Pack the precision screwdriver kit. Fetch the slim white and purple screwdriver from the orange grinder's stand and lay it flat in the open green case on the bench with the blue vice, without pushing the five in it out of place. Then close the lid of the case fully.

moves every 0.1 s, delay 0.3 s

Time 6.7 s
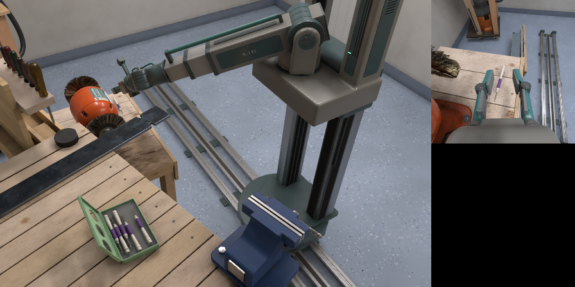C543 R400736590445559559573500568038e455694556

R498507498
R497514496500500500484
R495522493
R494527491500499500496
R493530491
R494530493
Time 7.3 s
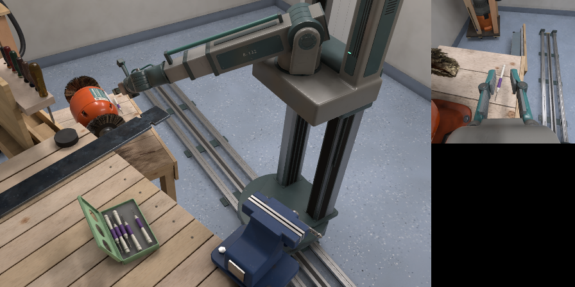C543 R399739590445559559573500568025e454696556

R495527497
R497523500
R498517501
R499512501
R499507501
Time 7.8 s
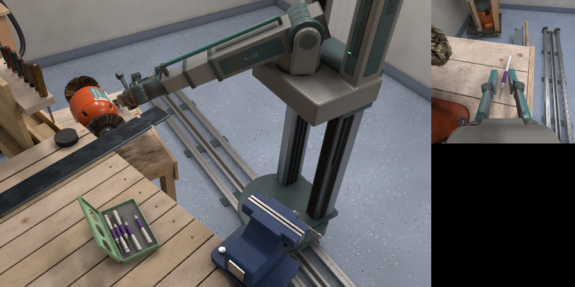C543 R396751587444559559573500569021e451707554

R500503500
hold
R500500500500500500485
hold
hold
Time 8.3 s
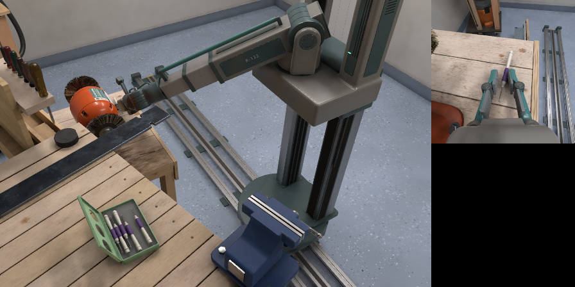C543 R396756587444559559573500569021e450711554

hold
hold
hold
hold
R500500500500500500504
